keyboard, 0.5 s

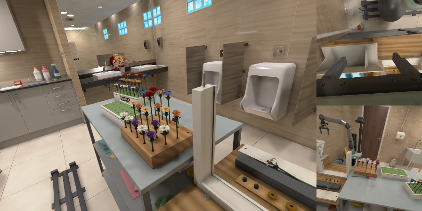R 177 56 -105, 0 100 0, -59 0 81, 110. Base. Camera 566, -4 35 93, 99 10 0

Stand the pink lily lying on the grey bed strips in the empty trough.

> d16 f27 w70 i3 q8 l5 x77
